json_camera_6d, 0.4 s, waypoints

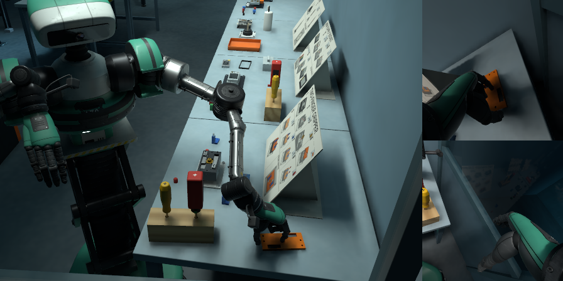R -378 63 958, -1 83 56, 45 50 -74, 96, tips 15 -12 123, 21 106 124, 4 106 125, -13 107 122, -28 104 102. L 172 286 1125, 0 84 55, -98 11 -16, 38, tips 15 -10 124, 15 -83 125, 6 -43 74, -10 -40 66, -22 -39 59. Base. Camera 883, 0 -83 -55
{"right": {"position": [-0.378, 0.063, 0.958], "rotation": [0.891, -0.247, 0.381, 0.455, 0.498, -0.738], "gripper": 0.096, "thumb": [0.015, -0.012, 0.123], "index": [0.021, 0.106, 0.124], "middle": [0.004, 0.106, 0.125], "ring": [-0.013, 0.107, 0.122], "little": [-0.028, 0.104, 0.102]}, "left": {"position": [0.172, 0.286, 1.125], "rotation": [0.188, 0.538, -0.822, -0.982, 0.105, -0.155], "gripper": 0.038, "thumb": [0.015, -0.010, 0.124], "index": [0.015, -0.083, 0.125], "middle": [0.006, -0.043, 0.074], "ring": [-0.010, -0.040, 0.066], "little": [-0.022, -0.039, 0.059]}, "base": [0.000, 0.000, 0.000]}

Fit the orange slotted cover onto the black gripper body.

{"right": {"position": [-0.378, 0.063, 0.958], "rotation": [0.891, -0.247, 0.381, 0.455, 0.498, -0.738], "gripper": 0.096, "thumb": [0.015, -0.012, 0.123], "index": [0.021, 0.106, 0.124], "middle": [0.004, 0.106, 0.125], "ring": [-0.013, 0.107, 0.122], "little": [-0.028, 0.104, 0.102]}, "left": {"position": [0.172, 0.289, 1.131], "rotation": [0.188, 0.538, -0.822, -0.982, 0.105, -0.155], "gripper": 0.038, "thumb": [0.015, -0.010, 0.124], "index": [0.015, -0.083, 0.125], "middle": [0.006, -0.043, 0.074], "ring": [-0.010, -0.040, 0.065], "little": [-0.022, -0.039, 0.059]}, "base": [0.000, 0.000, 0.000]}
